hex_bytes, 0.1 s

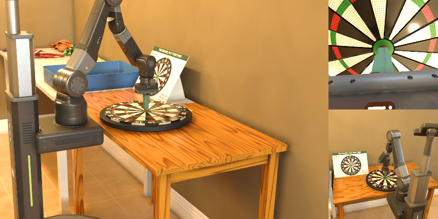R -78 642 2282, 0 100 0, -88 0 -47, 0. Base. Camera 700, 1 28 96, 100 -2 0

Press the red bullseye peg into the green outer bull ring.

7FA80081A800800800FF8800800800
